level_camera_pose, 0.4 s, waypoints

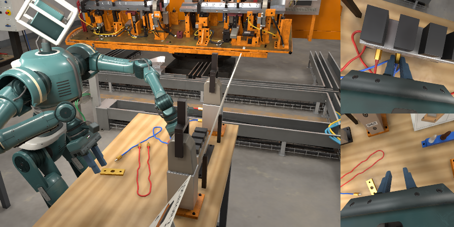R -241 586 844, 43 89 -13, -30 0 -95, 32. L 61 687 1143, 44 89 -13, -29 1 -96, 15. Base. Camera 739, -1 43 90, 100 2 0
R440646461543589487470500405032 L515672536544589487471501404015 B500500500

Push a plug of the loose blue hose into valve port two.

L515672536544589487471501404032
